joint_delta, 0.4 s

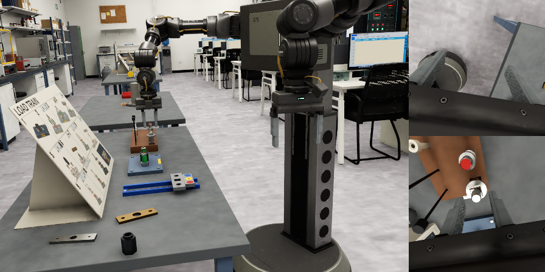R joints 95 38 -126 96 -57 1 79, 518 -331 879, 0 0 -100, -93 38 0, 38. L joints 112 60 -130 86 -70 12 2, 500 542 988, 1 0 -100, 92 -39 1, 95. Torso joints 795. Base. Camera 1145 1193 1242, -49 -83 -25, -85 52 -5

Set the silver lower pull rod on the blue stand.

R451499531470497477477500 L504500498500499502500500 T498 B500500500
